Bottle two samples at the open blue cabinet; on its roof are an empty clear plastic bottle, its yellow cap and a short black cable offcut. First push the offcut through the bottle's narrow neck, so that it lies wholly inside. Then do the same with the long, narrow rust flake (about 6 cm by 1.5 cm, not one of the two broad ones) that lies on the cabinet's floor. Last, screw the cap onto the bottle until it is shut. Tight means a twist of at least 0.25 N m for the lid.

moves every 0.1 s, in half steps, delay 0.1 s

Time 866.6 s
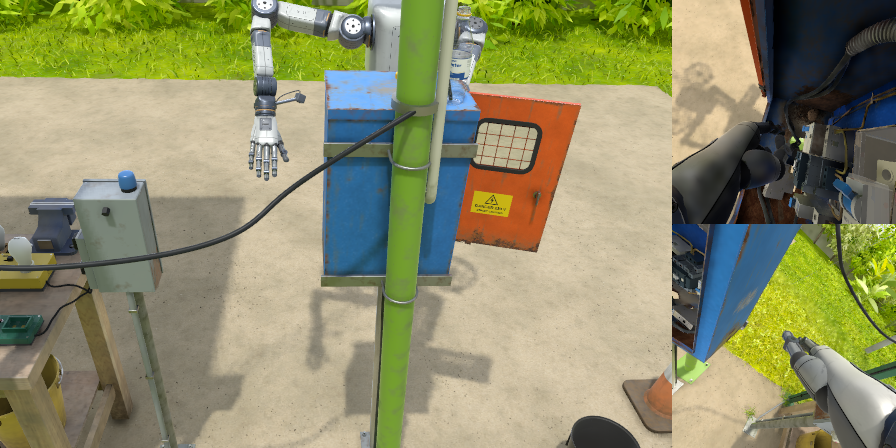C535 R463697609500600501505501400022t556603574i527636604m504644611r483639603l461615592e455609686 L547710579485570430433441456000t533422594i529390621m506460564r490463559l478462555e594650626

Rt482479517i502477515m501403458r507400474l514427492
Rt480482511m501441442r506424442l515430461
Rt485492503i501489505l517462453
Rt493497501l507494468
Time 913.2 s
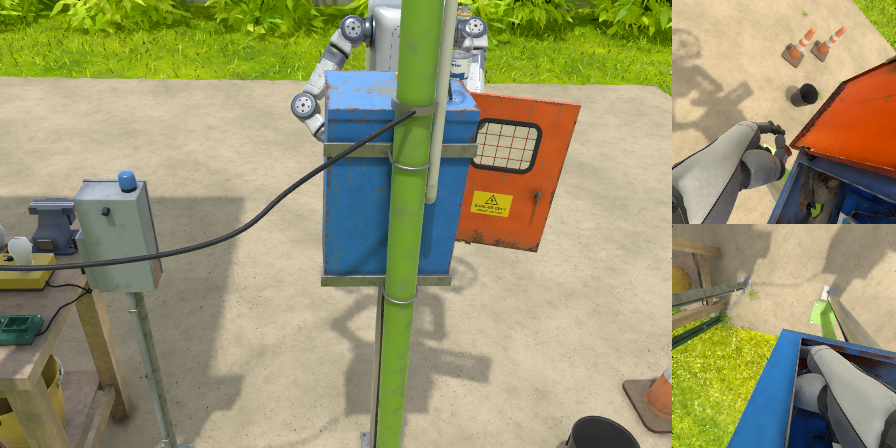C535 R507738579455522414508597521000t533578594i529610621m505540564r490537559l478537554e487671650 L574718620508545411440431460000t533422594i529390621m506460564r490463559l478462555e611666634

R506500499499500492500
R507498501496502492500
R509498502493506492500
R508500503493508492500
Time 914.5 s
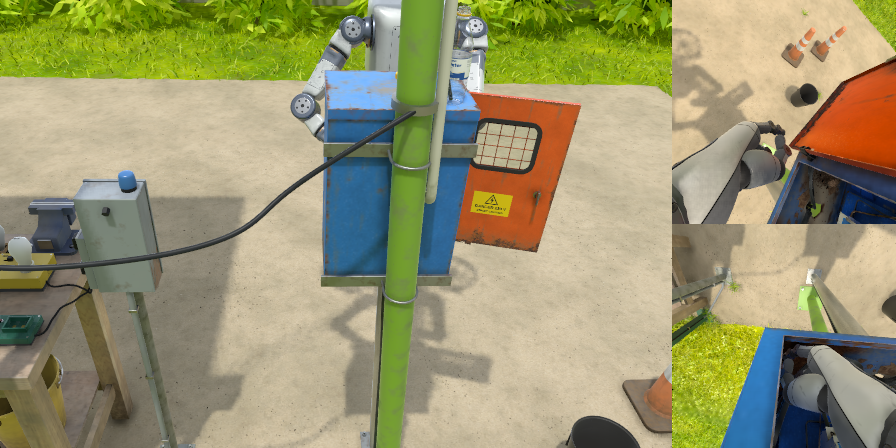C535 R510738580451520415520597511000t532578594i529610621m505540564r490537559l478537554e487672652 L574718620508545411440431460000t533422594i529390621m506460564r490463559l478462555e611666634

R498494506491512505500
R503494502495514509500
R508492499502516514500
R509492495505516514500
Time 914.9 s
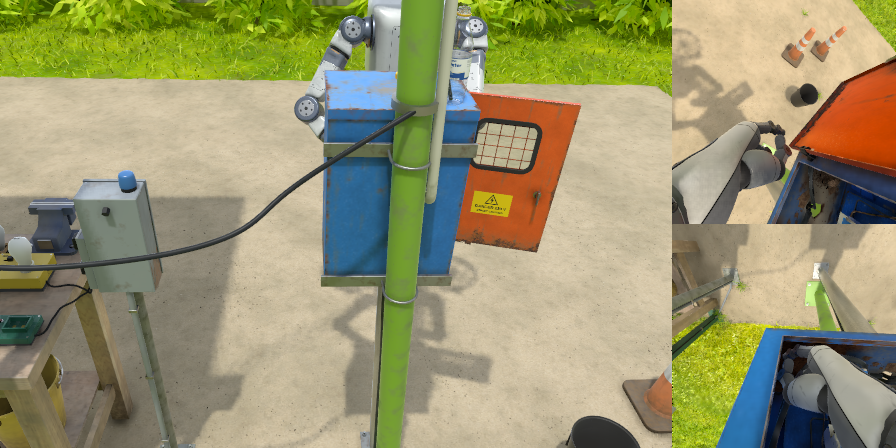C535 R510736581441513420514599506000t532578594i529610621m505540564r490537559l478537554e492675651 L574718620508545411440431460000t533422594i529390621m506460564r490463559l478462555e611666634

R509494495505514514500
R510496497501506511500
R508496499498498506500
R507496501495490503500
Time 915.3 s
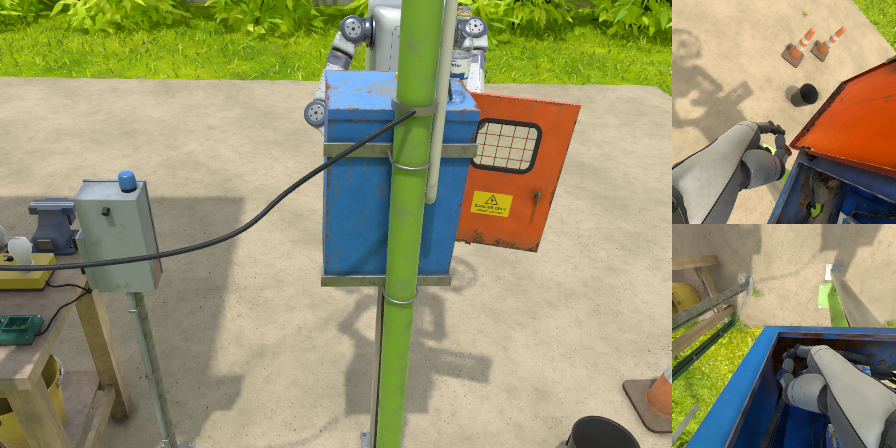C535 R512734580436508423506600506000t532578594i529610621m505540564r490537559l478537554e498676649 L574718620508545411440431460000t533422594i529390621m506460564r490463559l478462555e611666634

R507498501493484502500
R507500501492480501500
R507500501492482501500
R506500502497488500500
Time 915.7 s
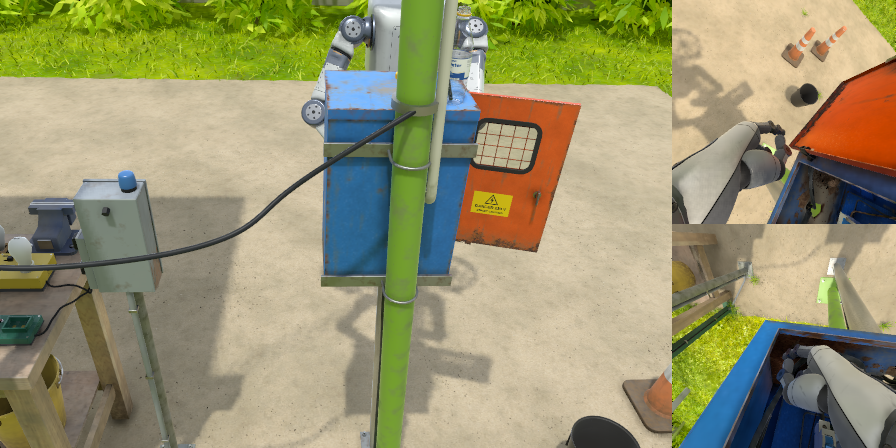C535 R514734580448503415504600501000t532578594i529610621m505540564r490537559l478537554e495676651 L574718620508545411440431460000t533422594i529390621m506460564r490463559l478462555e611666634

R502500501500496500500
hold
hold
R502500501497492500500
R503500505496482499500
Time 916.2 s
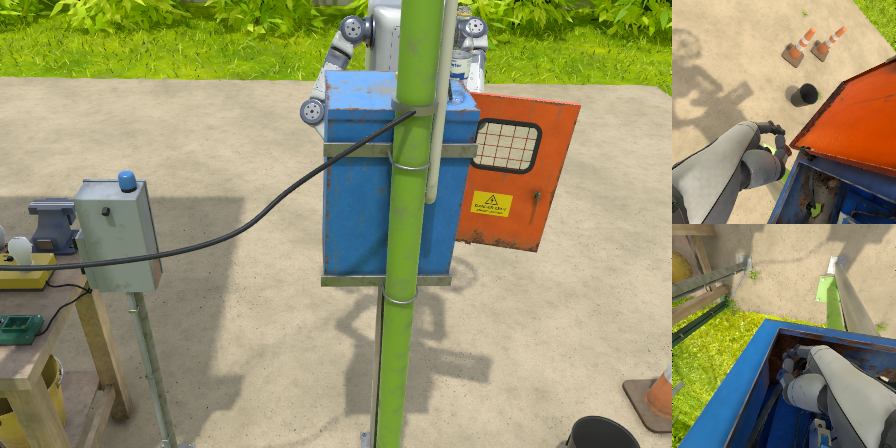C535 R514734580449503414504600501000t532578594i529610621m505540564r490537559l478537554e493675651 L574718620508545411440431460000t533422594i529390621m506460564r490463559l478462555e611666634

R502500507496478499500
R503500505496478502500
R503502502497480500500
R503502502498480499500
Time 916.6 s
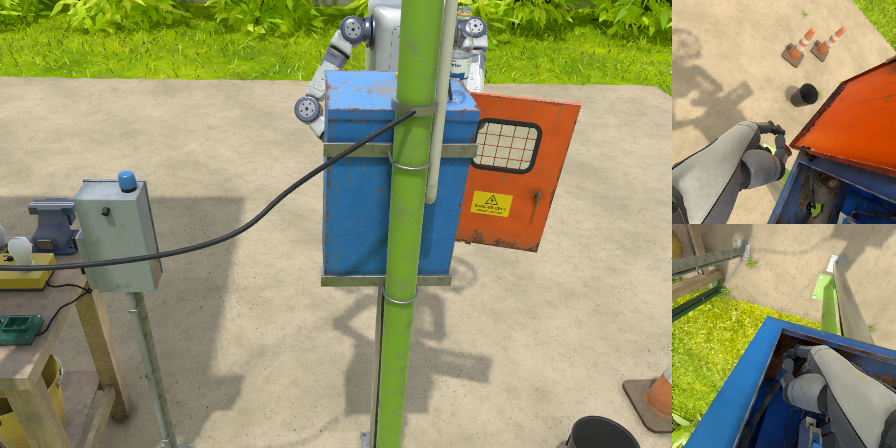C535 R516734581465500406505600499000t532578594i529610621m505540564r490537559l478537554e488673653 L574718620508545411440431460000t533422594i529390621m506460564r490463559l478462555e611666634

R502502501501480498500
R503504500504480498500
R502504497505478497500
R502502494505478494500
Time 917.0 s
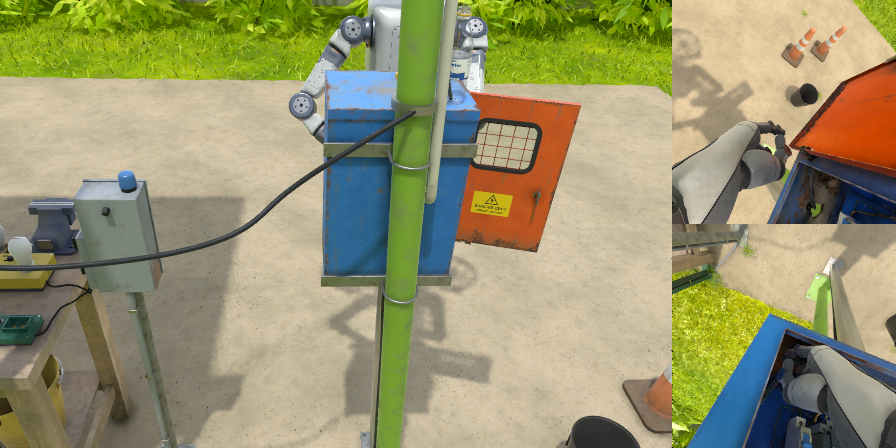C535 R517735581478503402506600501000t532578594i529610621m505540564r490537559l478537554e483670654 L574718620508545411440431460000t533422594i529390621m506460564r490463559l478462555e611666634

R499502492506482492500
R497502490509486492500
R496502489510490490500
R494502485511492486500
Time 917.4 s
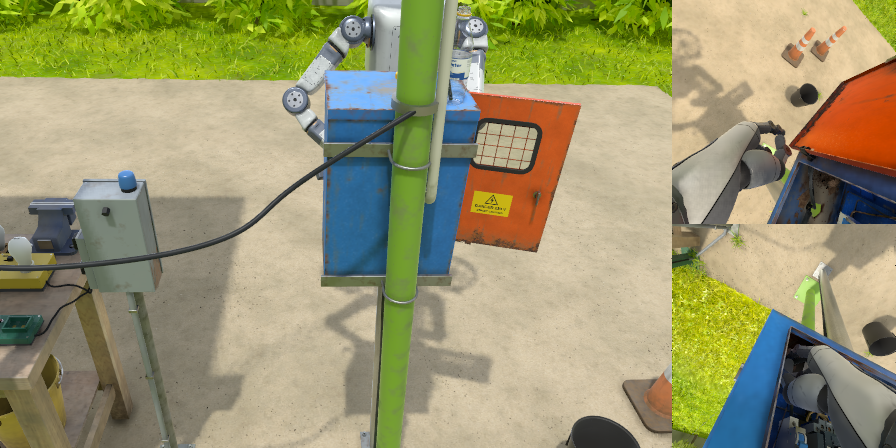C535 R517736579491510401513599509000t532578594i529610621m505540564r490537559l478537554e479666654 L574718620508545411440431460000t533422594i529390621m506460564r490463559l478462555e611666634

R491504485507494488500
R491504485502498491500
R491504488494504498500
R492502491489508501500
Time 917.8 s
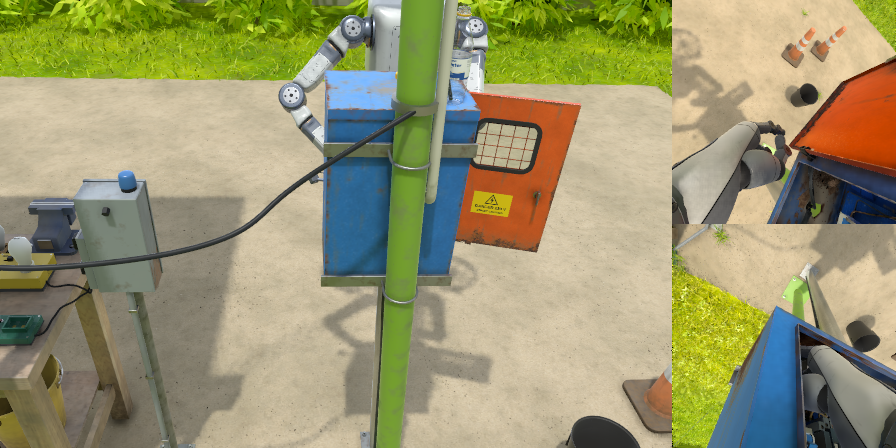C535 R515737575494512401519598511000t532578594i529610621m505540564r490537559l478537554e478665653 L574718620508545411440431460000t533422594i529390621m506460564r490463559l478462555e611666634

R493504492493512502500
R493502489498516503500
R491502488500518503500
R494500488503518502500
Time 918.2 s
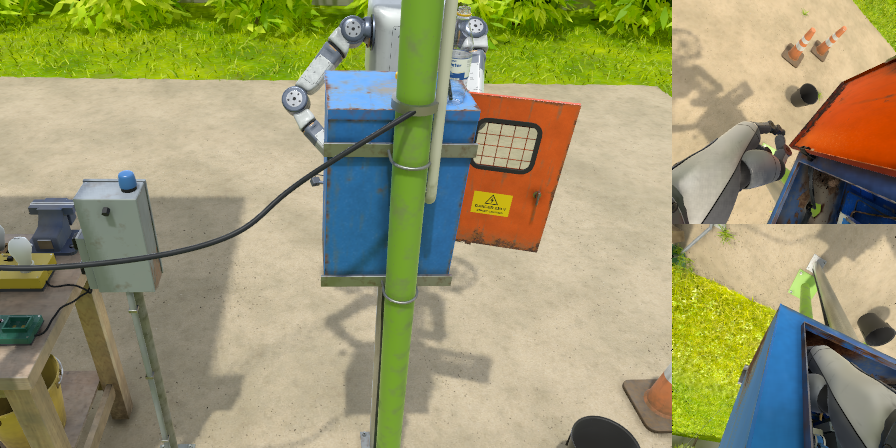C535 R513737573482509402518598505000t532578594i529610621m505540564r490537559l478537554e481668653 L574718620508545411440431460000t533422594i529390621m506460564r490463559l478462555e611666634

R496502492505518504500
R498502496503520505500e524506483
R501502498505516507500t501500500
R501502498511510506500
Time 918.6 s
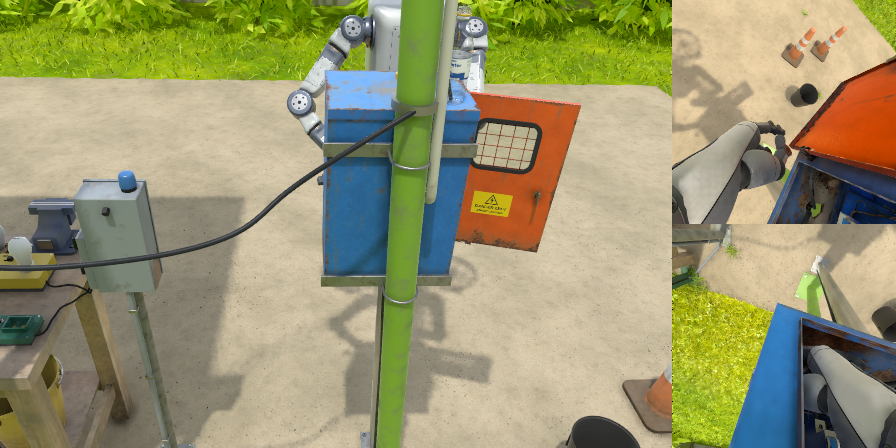C535 R512737572470510405515599506000t532578594i529610621m505540564r490537559l478537554e486669649 L574718620508545411440431460000t533422594i529390621m506460564r490463559l478462555e611666634

R502502501513508505500
R502500501512510507500t500500501
R503500502512508507500
R502500501515504507500
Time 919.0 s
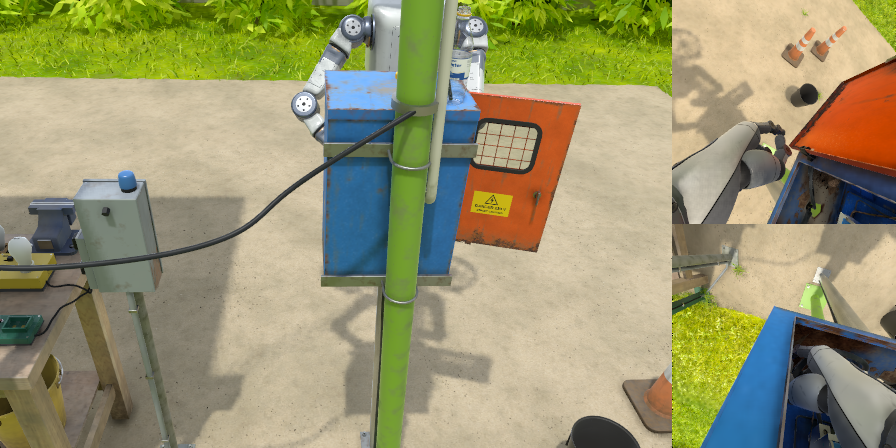C535 R512738573462518409511598515000t533578595i529610621m505540564r490537559l478537554e489669646 L574718620508545411440431460000t533422594i529390621m506460564r490463559l478462555e611666634

R502502501516504505500t499500500
R503502502516504505500
R502500501
hold
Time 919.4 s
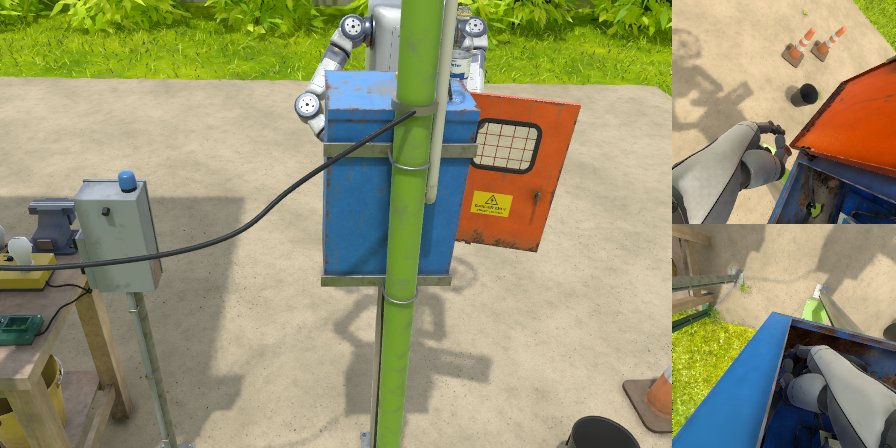C535 R512738573459526412508597525000t532578595i529609621m505540564r490537559l478537554e490668644 L574718620508545411440431460000t533422594i529390621m506460564r490463559l478462555e611666634

R500500500500500500500
hold
R500500500502500501500
R503502500506502505500
R504504501514504508500
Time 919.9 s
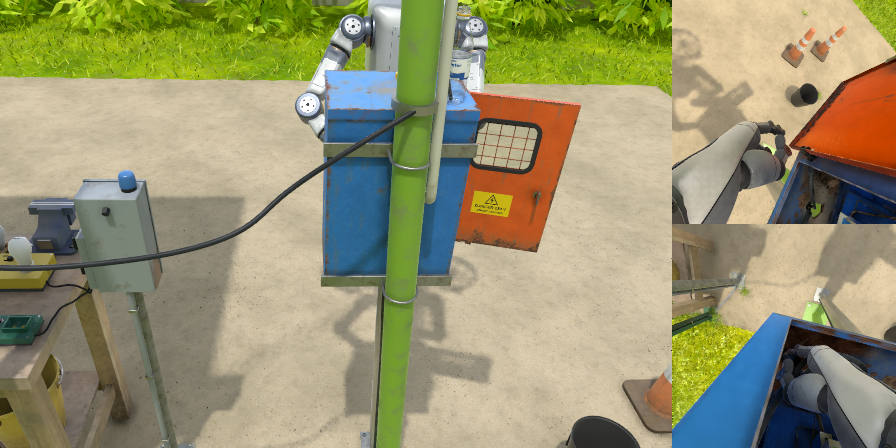C535 R512738573459526413507596526000t532578595i529609621m505540564r490537559l478537554e491669643 L574718620508545411440431460000t533422594i529390621m506460564r490463559l478462555e611666634

R503504500515506507500i500499501
R501504498513510505500
R501504498515512504500i500501500
R501502498514512501500t500500499i500503499
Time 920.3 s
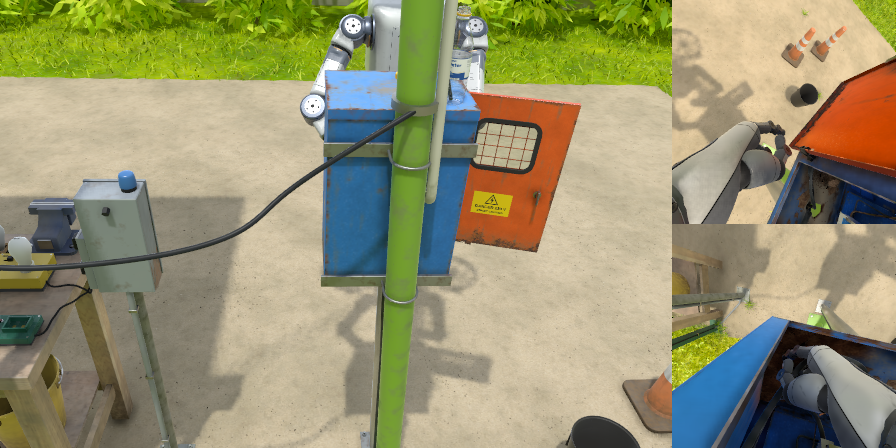C535 R512739574452533419504593536000t532578595i529607622m505540564r490537559l478537554e496669640 L574718620508545411440431460000t533422594i529390621m506460564r490463559l478462555e611666634

hold
R500500500503502500500i500504499
hold
Rt500500501
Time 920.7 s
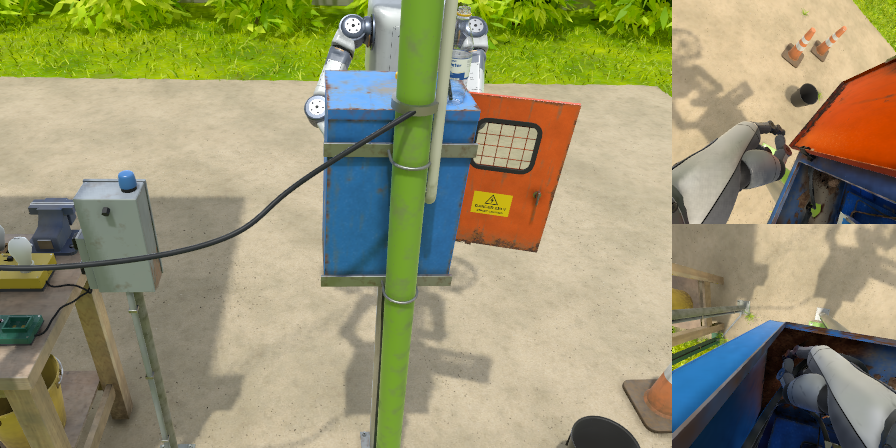C535 R512739574449537423505591541000t533578594i528608622m505540564r490537559l478537554e498668639 L574718620508545411440431460000t533422594i529390621m506460564r490463559l478462555e611666634

hold
R497502500504506495500i501504498
R497502500507510491500
R499502502510512490500
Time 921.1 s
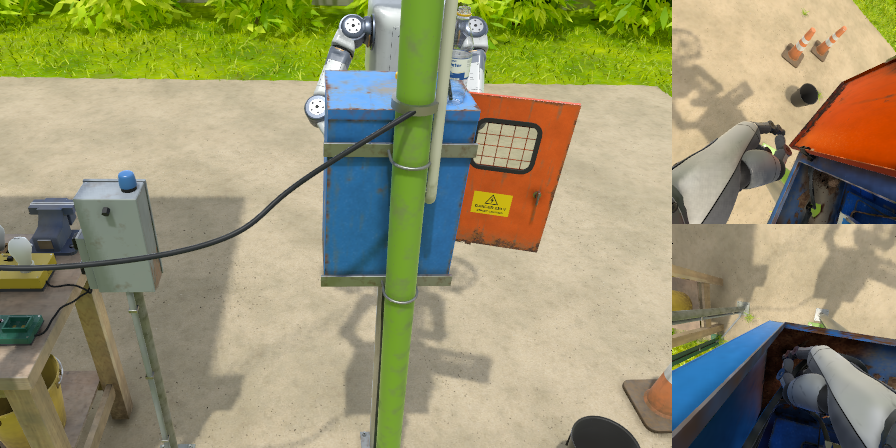C535 R512739574448540425508590542000t533578595i529608622m505540564r490537559l478537554e498668638 L574718620508545411440431460000t533422594i529390621m506460564r490463559l478462555e611666634

R499502502510512490500i500506497
R500502503509510489500i500507497
R501502506506510489500
R501502508506510489500
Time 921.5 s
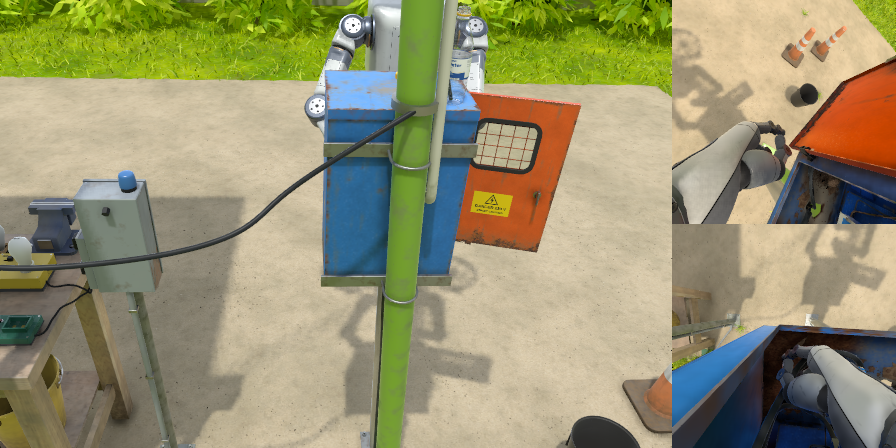C535 R512740574445549432519586547000t533578595i529608622m505540564r490537559l478537554e498667637 L574718620508545411440431460000t533422594i529390621m506460564r490463559l478462555e611666634

R500502510505506491500
R499502507502504494500
Ri500507498
hold
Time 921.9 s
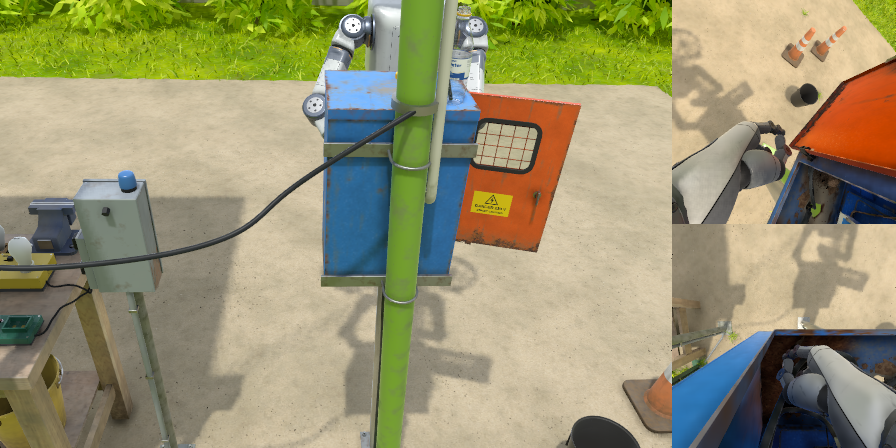C535 R512740576445554436526584548000t533578595i529608622m505540564r490537559l478537554e497667638 L574718620508545411440431460000t533422594i529390621m506460564r490463559l478462555e611666634

Ri500507497
hold
R499502504501506498500i501508496
R495502509504512495500
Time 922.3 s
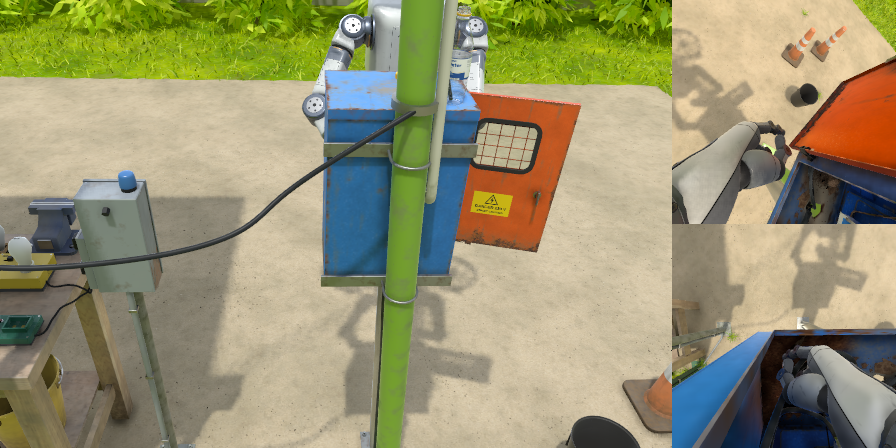C535 R511740576443555438528583548000t533578595i528609621m505540564r490537559l478537554e497667638 L574718620508545411440431460000t533422594i529390621m506460564r490463559l478462555e611666634

R494504511502516494500
R493504512502516494500i501507497
R496504515502514494500
R497504513501510496500
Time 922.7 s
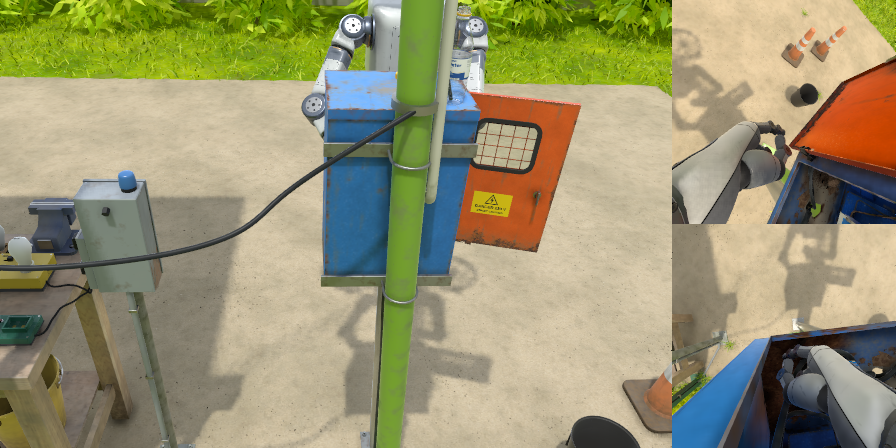C535 R510740579440558445536581546000t533578595i528610621m505540564r490537559l478537554e496667638 L574718620508545411440431460000t533422594i529390621m506460564r490463559l478462555e611666634

R498504509500506497500
hold
Ri502507498
hold
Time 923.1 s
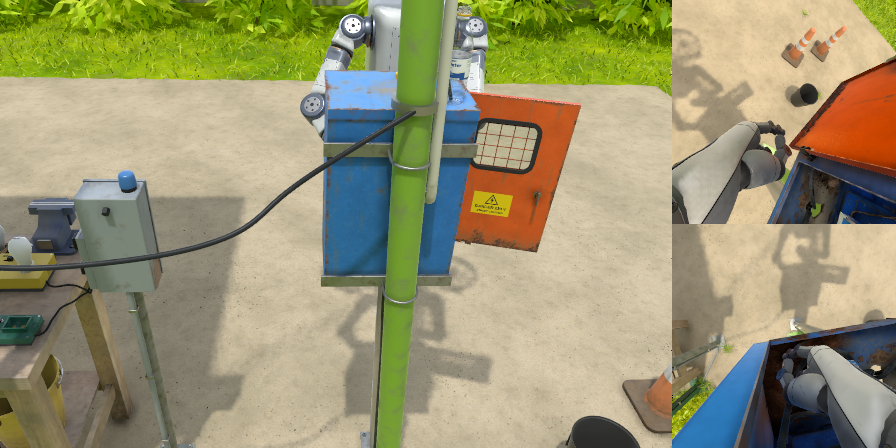C535 R510740579439558446538581544000t533578595i528609621m505540564r490537559l478537554e495667639 L574718620508545411440431460000t533422594i529390621m506460564r490463559l478462555e611666634

hold
Ri502508496
R499504504
hold
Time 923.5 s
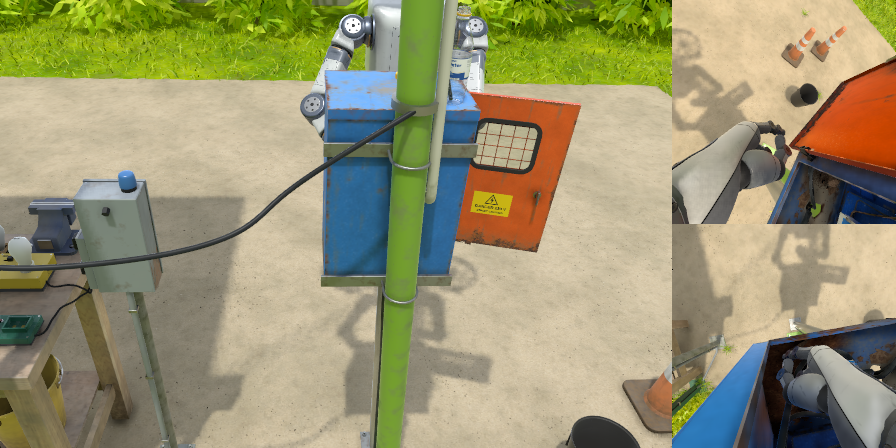C535 R510740579439559446539581544000t533578595i528609622m505540564r490537559l478537554e495667639 L574718620508545411440431460000t533422594i529390621m506460564r490463559l478462555e611666634

hold
R499504504500502500500
R501502508495506496500
R505502514491510493500
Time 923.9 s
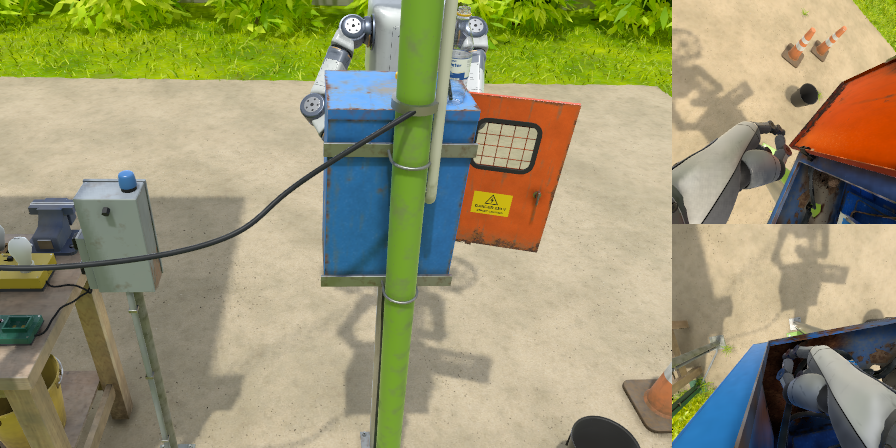C535 R510740580439559447541581542000t533578595i529610621m505540564r490537559l478537554e495668640 L574718620508545411440431460000t533422594i529390621m506460564r490463559l478462555e611666634

R507502513492514491500
R510502513493516492500
R513504510498516496500
R515504507503518500500
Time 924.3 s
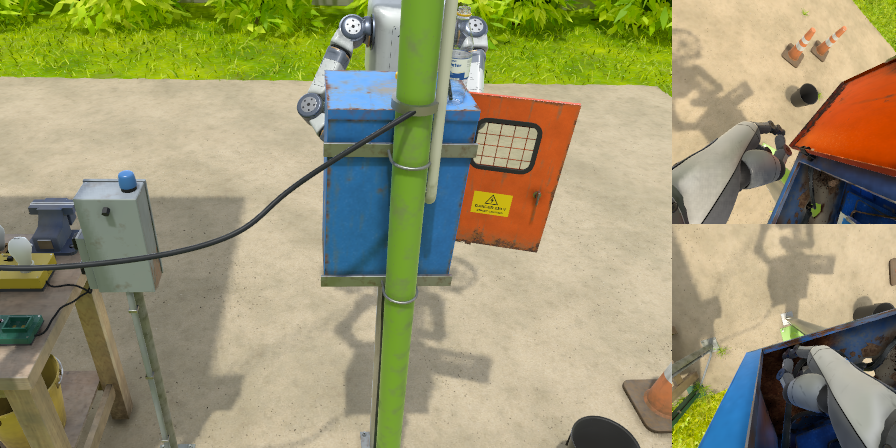C535 R512740583436559451549581534000t533578595i530610621m505540564r490537559l478537554e494669642 L574718620508545411440431460000t533422594i529390621m506460564r490463559l478462555e611666634

R519504505504516501500
R522504504503514502500
R521504506502512504500i499508496
R519504505502510504500
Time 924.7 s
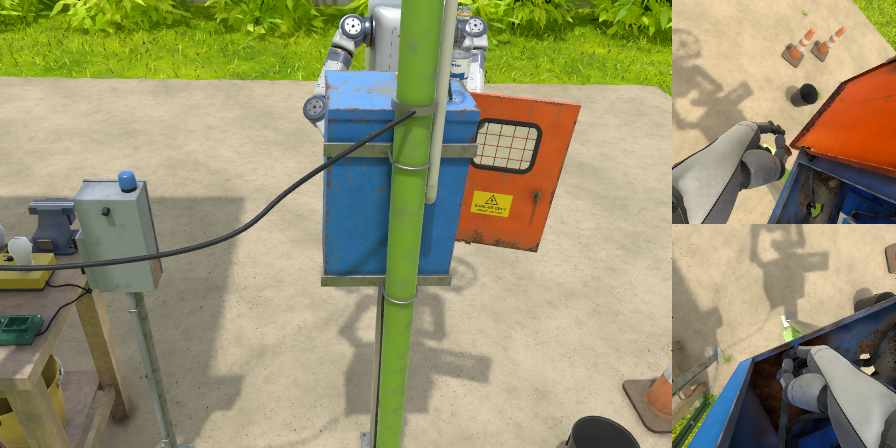C535 R516740584430559460550581531000t533578595i530609621m505540564r490537559l478537554e499670639 L574718620508545411440431460000t533422594i529390621m506460564r490463559l478462555e611666634

R513504503i499509496
R507504501500502500500i499508497
hold
hold
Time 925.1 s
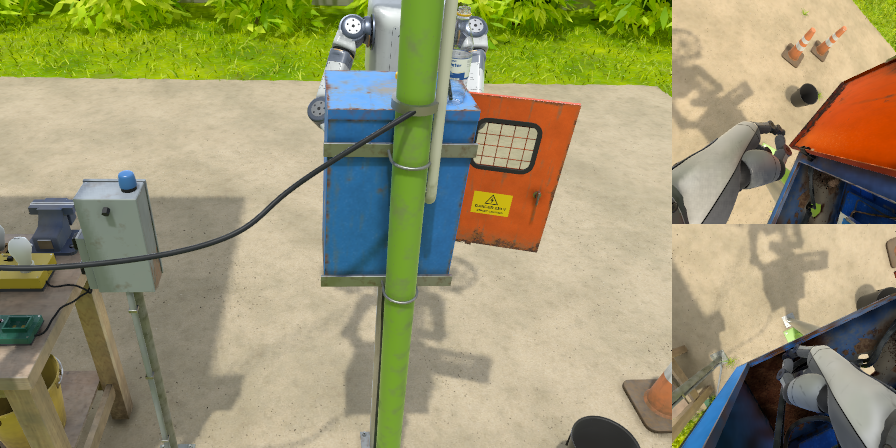C535 R517740584429559462550581530000t533578595i529608621m505540564r490537559l478537554e501670639 L574718620508545411440431460000t533422594i529390621m506460564r490463559l478462555e611666634

R511504499502498501500i499509497
R520504498503494502500
R526504495505492504500i499510496
R528506497506490502500i499511495
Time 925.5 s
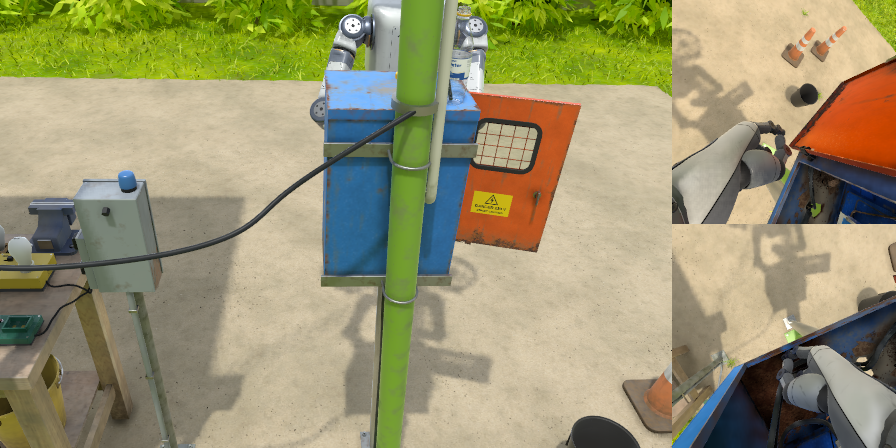C535 R519740584429559461548581534000t533578595i529608622m505540564r490537559l478537554e505670637 L574718620508545411440431460000t533422594i529390621m506460564r490463559l478462555e611666634

R530506498506492502500i499512495
R528506499504494501500
R531506499504492501500i499513495
R531506499503492502500
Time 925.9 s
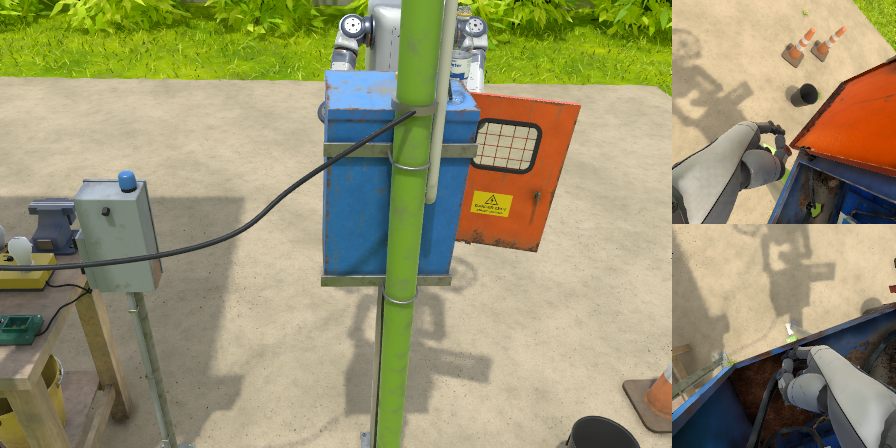C535 R525741583430559460543580542000t533578595i529607623m505540564r490537559l478537554e510669635 L574718620508545411440431460000t533422594i529390621m506460564r490463559l478462555e611666634

R531506499502494501500
R530508498502494501500i498513494
R527508498500494500500
R524506498
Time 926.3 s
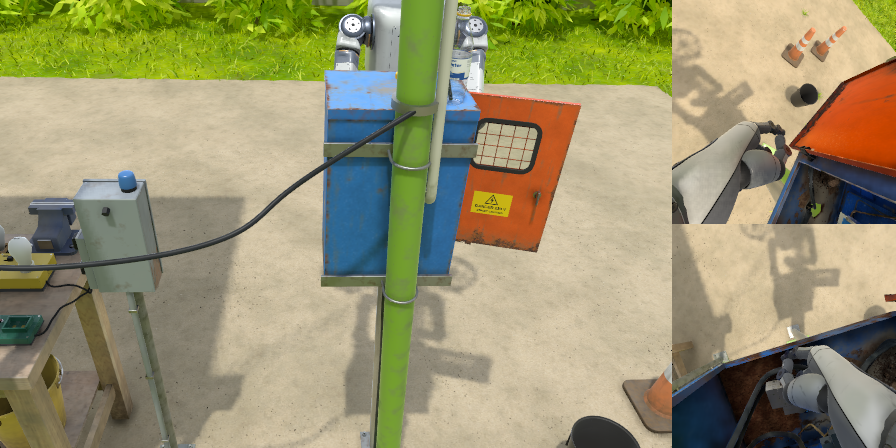C535 R530741583431559458540580545000t533578595i530606623m505540564r490537559l478537554e516669634 L574718620508545411440431460000t533422594i529390621m506460564r490463559l478462555e611666634

Ri497516493
R508506499498500499500i497516493
Ri496517492
hold
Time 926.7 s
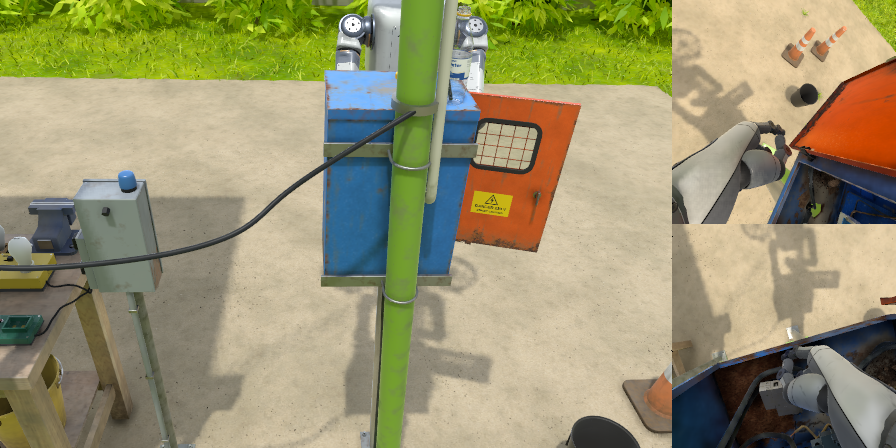C535 R531741582431559458540579546000t533578595i529608622m505540564r490537559l478537554e517669633 L574718620508545411440431460000t533422594i529390621m506460564r490463559l478462555e611666634

Ri496517492
hold
R504508501i496517492
R506508502497500498500
R510504503489498494500
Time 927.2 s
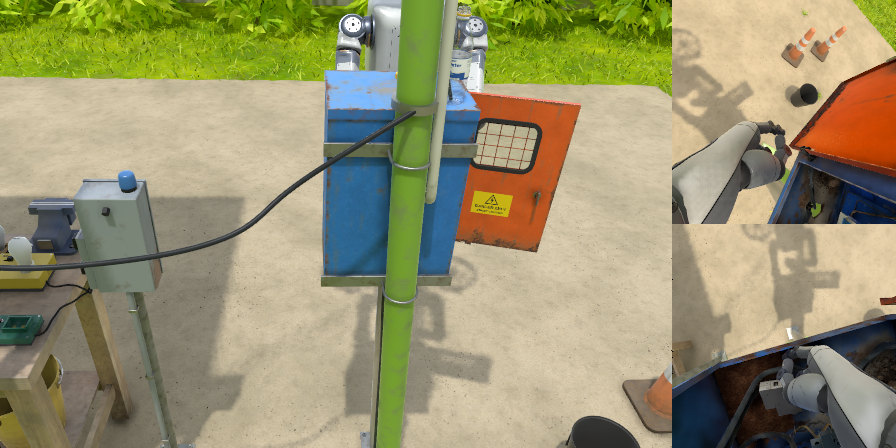C535 R531741582431559457540579546000t533578595i529609622m505540564r490537559l478537554e516669633 L574718620508545411440431460000t533422594i529390621m506460564r490463559l478462555e611666634

R516502502485496490500i497517491
R523504500486490492500
R526506495489484494500
R529506492492482497500
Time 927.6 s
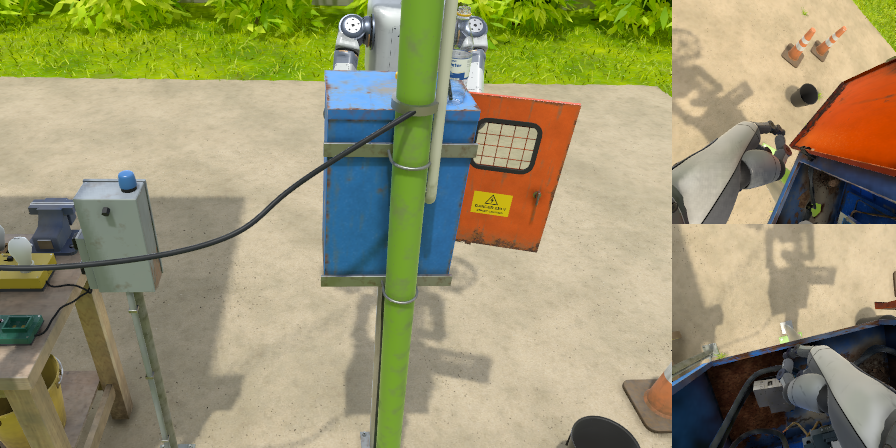C535 R535740582438559448540581543000t533578595i529611620m505540564r490537559l478537554e513670635 L574718621508545411440431460000t533422594i529390621m506460564r490463559l478462555e611666634

R529506492495484496500
R529508492497488498500
R523508493497492498500i495514493
R517508495i494514494
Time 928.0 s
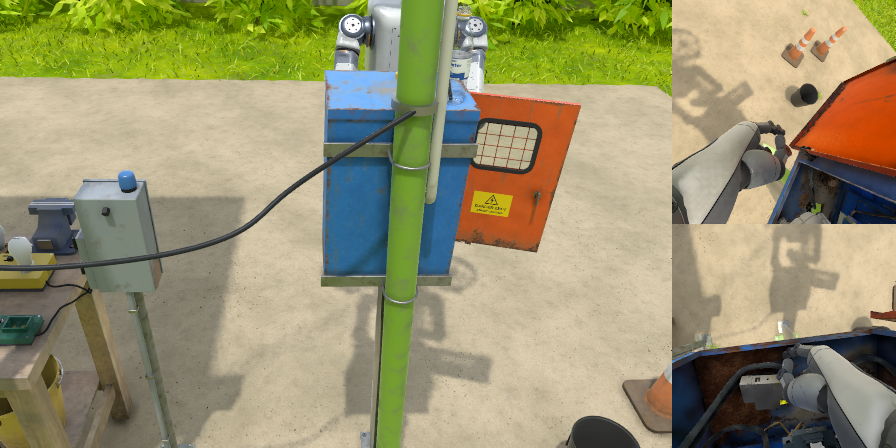C535 R539740580444559442536581547000t533578595i530612620m505540564r490537559l478537554e515670635 L574718621508545411440431460000t533422594i529390621m506460564r490463559l478462555e611666634

hold
Ri494513494
Ri493512493
R510508497i493512493
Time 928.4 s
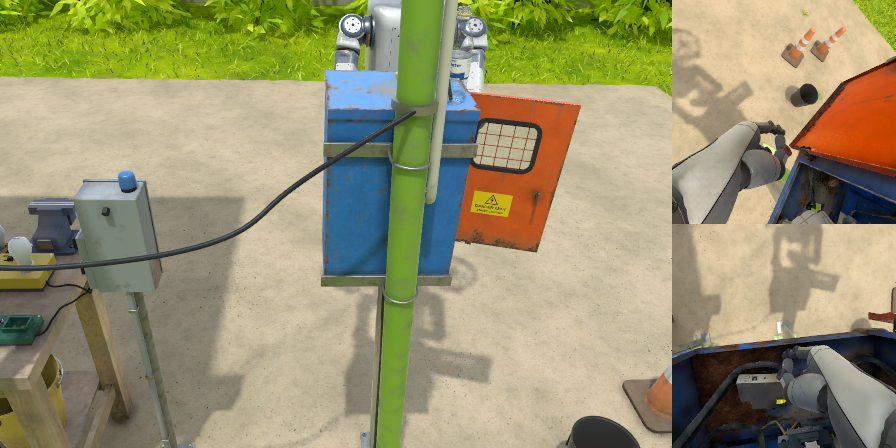C535 R540740580444559442536580547000t533578595i530611621m505540564r490537559l478537554e515670634 L574718621508545411440431460000t533422594i529390621m506460564r490463559l478462555e611666634

R511506493494498498500
R510504490492494497500i494512494
R511504489492494497500i494512494
R509504489492498497500
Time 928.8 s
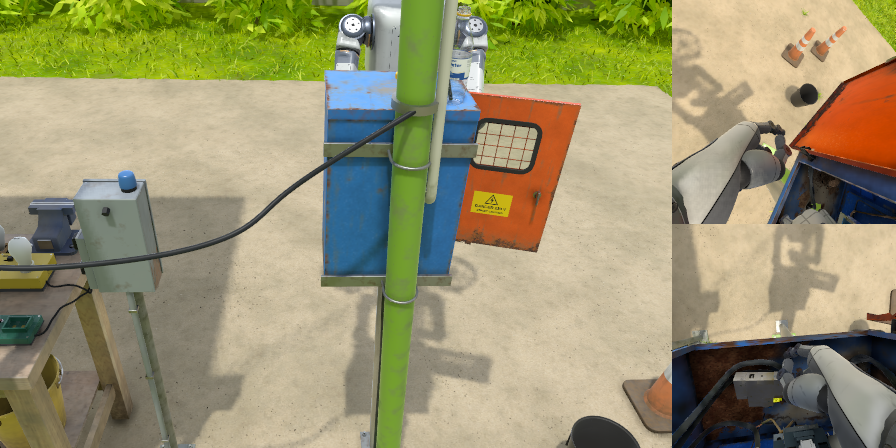C535 R541740579447559440535581548000t533578595i529614619m505540564r490537559l478537554e515670634 L574718621508545411440431460000t533422594i529390621m506460564r490463559l478462555e611666634

Ri494509496
R506506492494500498500i495507497
hold
hold
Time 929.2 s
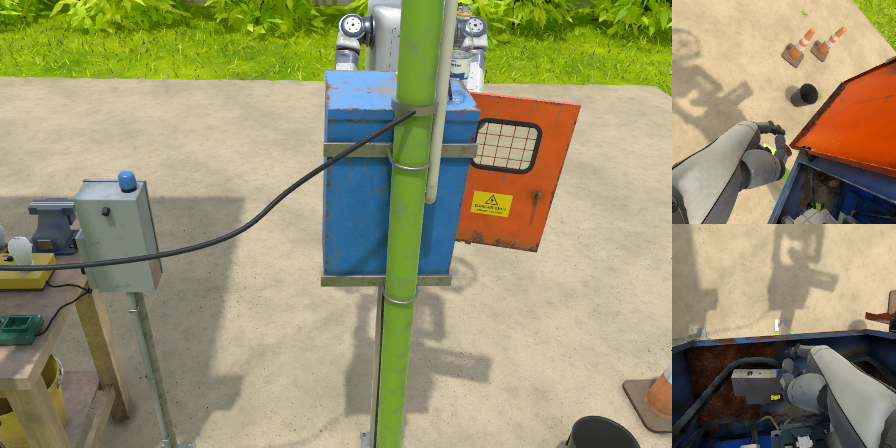C535 R541740579448559439535581547000t533578595i529615619m505540564r490537559l478537554e515670634 L574718621508545411440431460000t533422594i529390621m506460564r490463559l478462555e611666634

Ri495506497
Ri495505498
Ri495504498
Ri495503499
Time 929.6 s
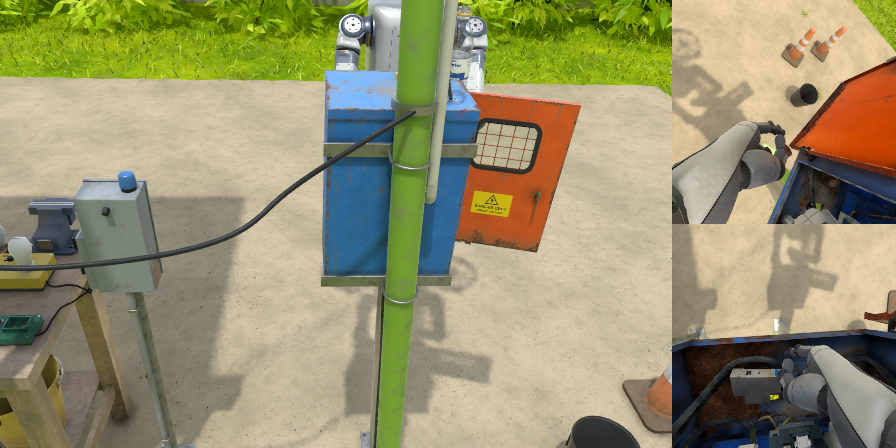C535 R542740579448559439536581547000t533578595i528614620m505540564r490537559l478537554e515670634 L574718621508545411440431460000t533422594i529390621m506460564r490463559l478462555e611666634

Ri496503499
R497504498494504501500i496502499
R493496499494510501500i497503499
R489492501494516501500
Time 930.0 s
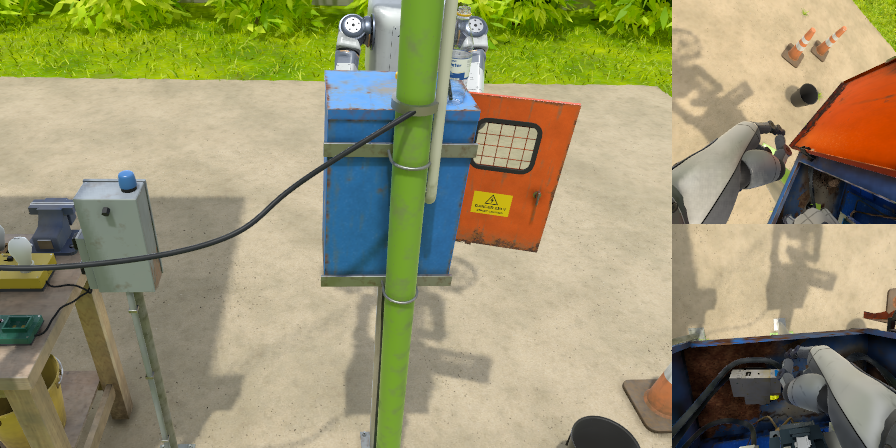C535 R541739579445558440538581544000t533578595i525616619m505540564r490537559l478537554e515670634 L574718620508545411440431460000t533422594i529390621m506460564r490463559l478462555e611666634

R488492506493520502500i502497501
R488494509494522501500i504496502
R490496510496522499500i504496501
R491498508497522500500i502496501
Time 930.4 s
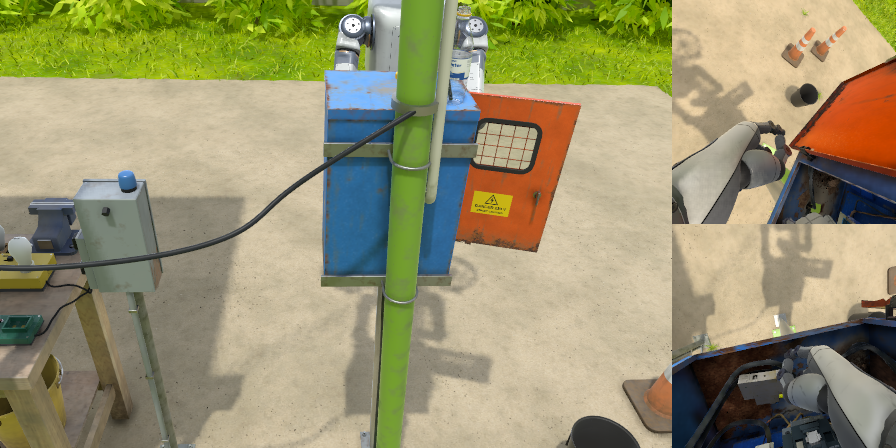C535 R539738581437556447544583536000t533578595i528613621m505540564r490537559l478537554e514670635 L574718620508545411440431460000t533422594i529390621m506460564r490463559l478462555e611666634

R491498508496524502500i501497501
R493498509496524502500
R494498511497522500500
R495500509497522500500
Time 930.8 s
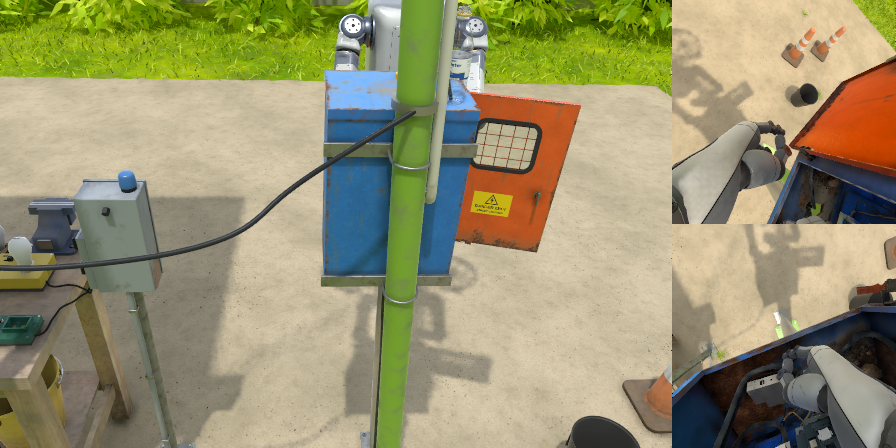C535 R536737583427554458549584524000t533578595i529610622m505540564r490537559l478537554e515671636 L574718620508545411440431460000t533422594i529390621m506460564r490463559l478462555e611666634

R494500508497522500500
R493500509497522500500
R494500511497522500500
R494502511497522500500
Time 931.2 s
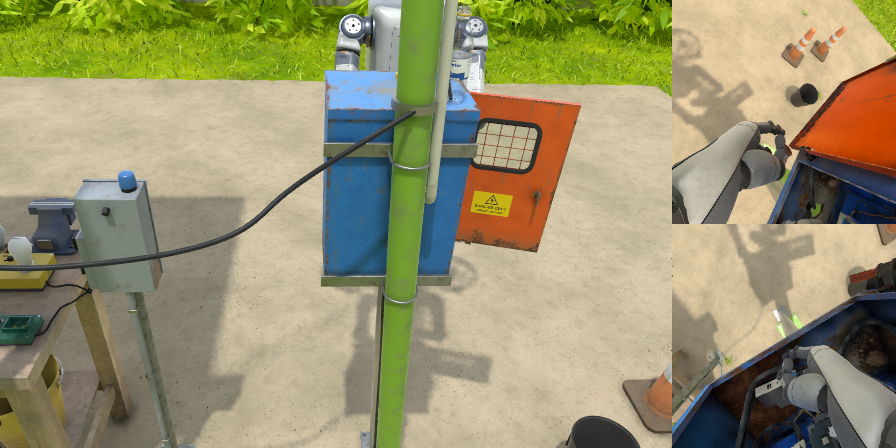C535 R535737586421553468552584514000t533578595i529610622m505540564r490537559l478537554e516672636 L574718620508545411440431460000t533422594i529390621m506460564r490463559l478462555e611666634

R495502509497522500500
R495500509497522500500
R495500509497522500500
R495502509497522500500
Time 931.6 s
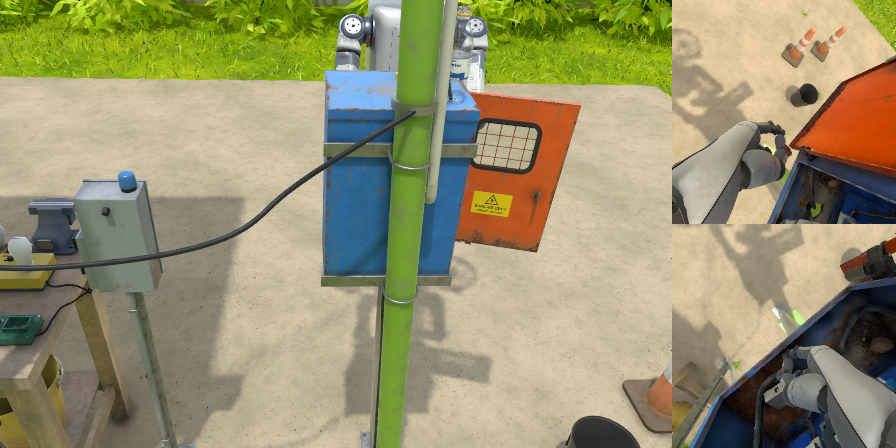C535 R534737588417552481553585503000t533578595i529610622m505540564r490537559l478537554e517672637 L574718620508545411440431460000t533422594i529390621m506460564r490463559l478462555e611666634

R497502508496522499500
R498502509496522499500
R497504510497522500500
R497502508499518502500
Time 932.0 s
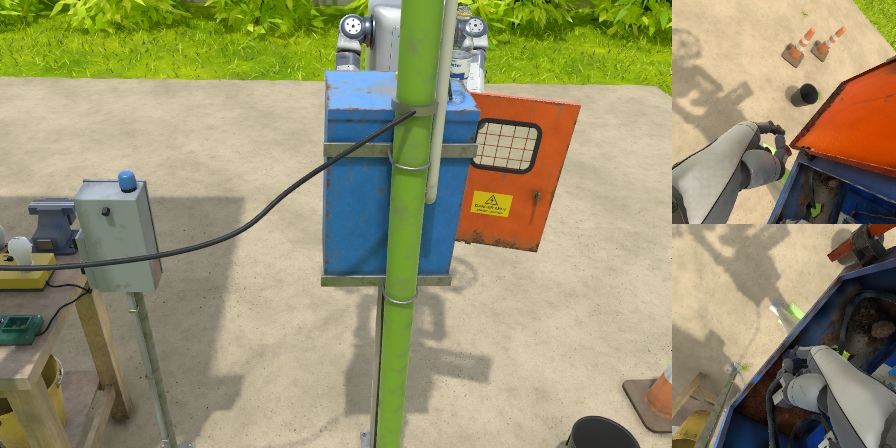C535 R533738591415552495552585491000t533578595i529610622m505540564r490537559l478537554e518673638 L574718620508545411440431460000t533422594i529390621m506460564r490463559l478462555e611666634

R498500503
hold
hold
R500506503
R502510507
